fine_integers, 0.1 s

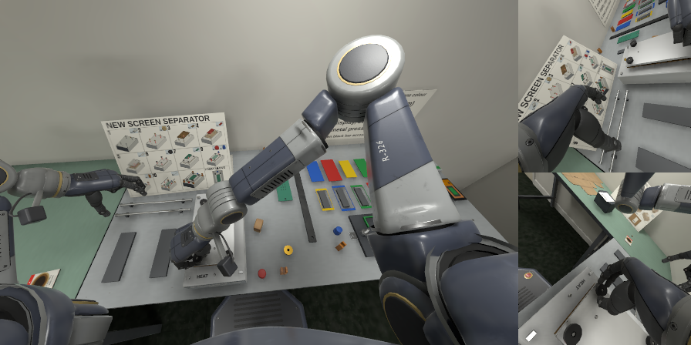R 232 148 116, 0 1 -100, -25 97 1, 21, tips 11 29 124, 25 63 125, 6 67 125, -10 43 56, -22 42 51. L 393 360 172, 0 0 -100, -65 76 0, 86, tips 15 4 125, 23 -97 126, 7 -97 125, -10 -40 66, -22 -39 60. Base. Head -6 52. Camera 108 -6 622, 62 -6 -78, -10 -99 0
23242,14846,11577,-3930,31148,107,2138,1120,2899,12407,2537,6343,12508,583,6731,12533,-974,4263,5560,-2182,4169,5079,39314,36013,17230,10790,-29468,44,8635,1532,415,12466,2334,-9722,12574,683,-9718,12532,-982,-4007,6644,-2162,-3913,5989,0,0,0,-1005,9004

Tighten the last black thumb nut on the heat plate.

23370,14823,11508,-3929,31100,47,3074,1317,2385,12409,2436,7030,12504,581,7016,12529,-974,4213,5860,-2182,4069,5379,39305,36007,17232,10789,-29465,34,8597,1537,406,12469,2330,-9727,12571,695,-9652,12521,-985,-4009,6652,-2144,-3914,5997,-10,4,-2,-1001,9003
